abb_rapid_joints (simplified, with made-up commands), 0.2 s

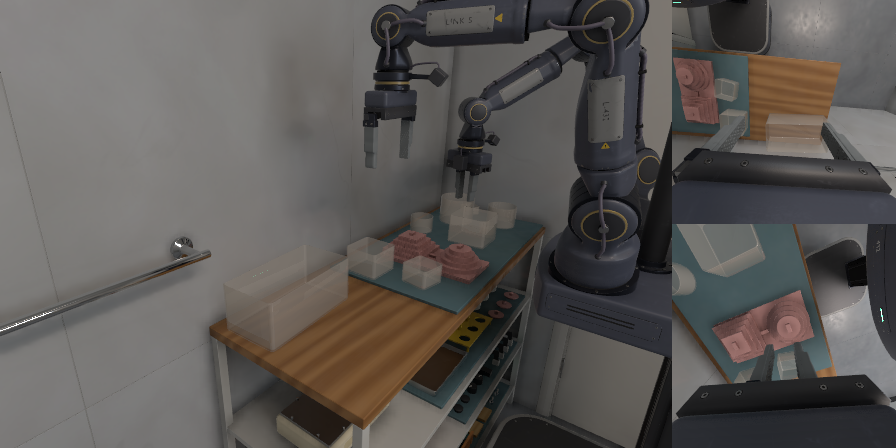R joints -50 36 -19 100 -7 57 -37, 399 5 224, 0 0 -100, -96 28 0, 28. L joints 11 7 -2 80 -19 89 -14, 405 399 387, 0 0 -100, 0 100 0, 110. Torso joints 575. Base. Camera -11 1080 534, 59 -73 -34, -78 -63 0
T_ROB_R: MoveAbsJ [-49.7,35.7,-19.1,99.7,-6.8,57.4,-36.6], v10, fine, tool0;
T_ROB_R: g_MoveTo 27.9;
T_ROB_L: MoveAbsJ [11.3,7.0,-2.1,79.7,-19.2,88.5,-13.7], v10, fine, tool0;
T_ROB_L: g_MoveTo 110.0;
Set_torso [575.5];
Set_base [0.0,0.0,0.0];

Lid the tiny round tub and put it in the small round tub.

T_ROB_R: MoveAbsJ [-46.5,40.9,-15.3,103.4,-8.7,48.4,-45.3], v300, fine, tool0;
Set_base [-0.1,0.1,0.0];
